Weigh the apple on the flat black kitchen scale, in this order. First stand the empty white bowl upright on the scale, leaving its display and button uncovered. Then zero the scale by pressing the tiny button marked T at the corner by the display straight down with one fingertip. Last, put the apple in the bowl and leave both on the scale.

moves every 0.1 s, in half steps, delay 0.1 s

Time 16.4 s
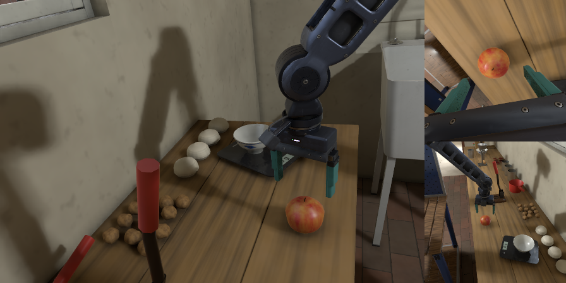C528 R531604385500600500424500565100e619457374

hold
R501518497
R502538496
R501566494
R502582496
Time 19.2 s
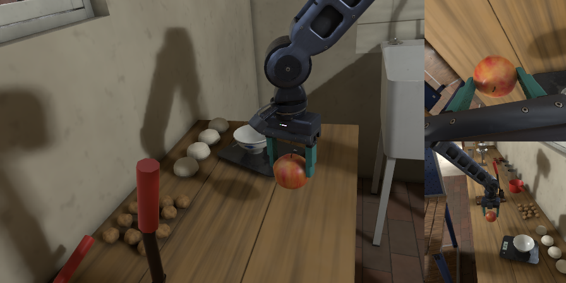C528 R527601401500600500424500565074e619460381

R471484646
R471484646
R471486646
R471486646
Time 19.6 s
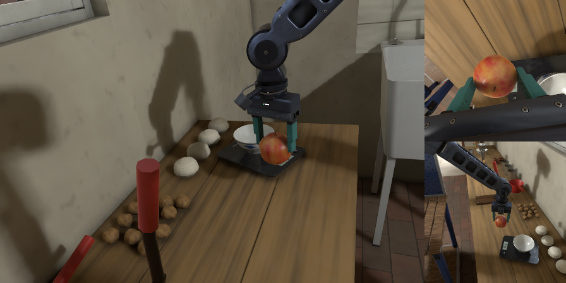C528 R522599422500600500424501565074e618465392

R471486646
R471486646
R471488638
R475492626e485560562
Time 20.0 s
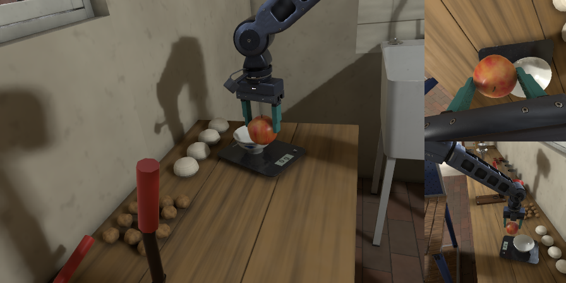C528 R518597444500600500424501565074e616473401

R480500601
R486504574
R491506544
hold
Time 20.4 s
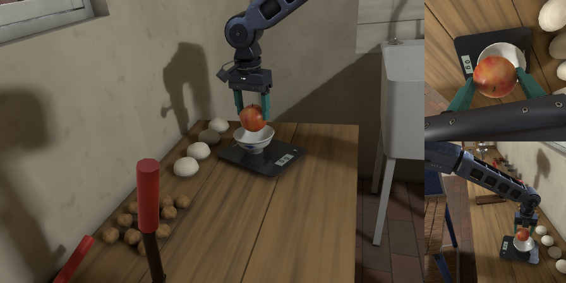C528 R514596461500600500424500565074e614482409

R498500508
hold
hold
hold
